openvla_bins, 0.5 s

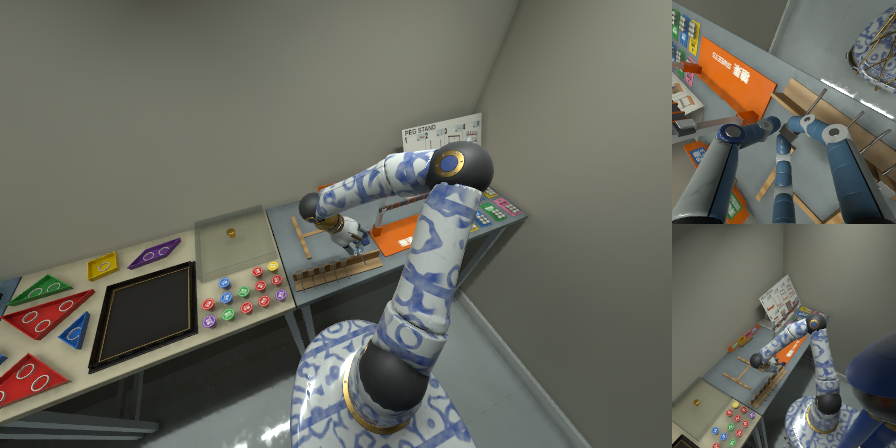R 78 64 777, 53 41 74, -79 56 25, 12, tips 0 -13 147, 12 7 147, -13 7 147. Base. Head -22 48. Camera 738, 0 -67 -74

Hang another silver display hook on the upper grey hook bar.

178 71 77 126 128 126 0 128 128 128 127 128 128 128 128 128 128 128 128 128 128
